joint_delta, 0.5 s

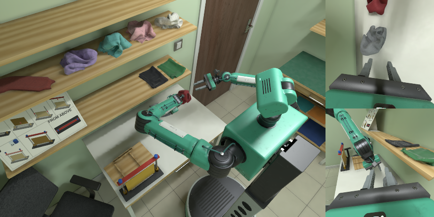R joints 38 57 -48 115 -77 27 124, 584 -145 375, 43 86 -26, 89 -36 28, 30. L joints 87 19 -115 90 58 -55 -8, 667 35 189, 44 -6 -90, -89 8 -44, 44. Torso joints 769. Base. Camera -85 673 1405, 50 -39 -77, -63 -78 -1

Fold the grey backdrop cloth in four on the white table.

R307432668454780573232500 L402372511226591535357503 B500500500
